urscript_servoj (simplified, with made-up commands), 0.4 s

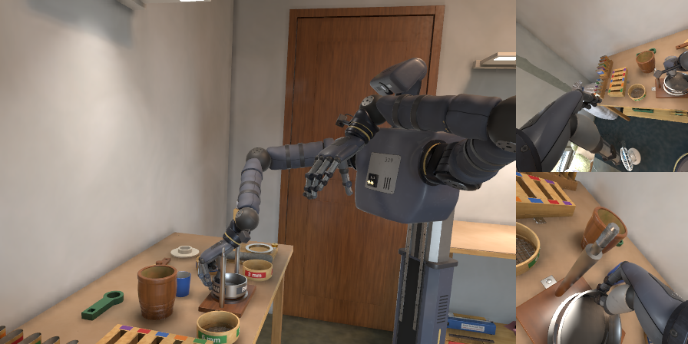R joints 82 32 -116 92 39 -59 102, 582 -161 49, -1 3 -100, 96 -28 -2, 0, tips 15 40 124, 22 50 126, 9 51 125, -10 43 56, -22 41 51. L joints 116 50 -88 136 81 -90 85, 401 144 382, 0 0 -100, -100 0 0, 96, tips 15 12 123, 21 -106 124, 4 -106 125, -13 -107 122, -28 -104 102. Torso joints 747. Base. Camera 914 846 528, -42 -90 -12, -91 42 4
right: servoj([1.4270, 0.5573, -2.0310, 1.6020, 0.6878, -1.0287, 1.7869])
right: rq_move(255)
right: set_thumb([0.015, 0.040, 0.124])
right: set_index([0.022, 0.050, 0.126])
right: set_middle([0.009, 0.051, 0.125])
right: set_ring([-0.010, 0.043, 0.056])
right: set_little([-0.022, 0.041, 0.051])
left: servoj([2.0194, 0.8761, -1.5395, 2.3654, 1.4071, -1.5779, 1.4879])
left: rq_move(0)
left: set_thumb([0.015, 0.012, 0.123])
left: set_index([0.021, -0.106, 0.124])
left: set_middle([0.004, -0.106, 0.125])
left: set_ring([-0.013, -0.107, 0.122])
left: set_little([-0.028, -0.104, 0.102])
set_torso([0.747])
set_base([0.000, 0.000, 0.0000])

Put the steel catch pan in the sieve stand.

right: servoj([1.4147, 0.5475, -2.0224, 1.5487, 0.7699, -0.9865, 1.7220])
right: set_thumb([0.018, 0.071, 0.108])
right: set_index([0.019, 0.035, 0.118])
right: set_middle([0.005, 0.037, 0.117])
right: set_ring([-0.010, 0.044, 0.056])
right: set_little([-0.021, 0.041, 0.052])
left: servoj([2.0186, 0.8763, -1.5402, 2.3665, 1.4058, -1.5774, 1.4891])
set_base([0.000, 0.000, -0.0004])
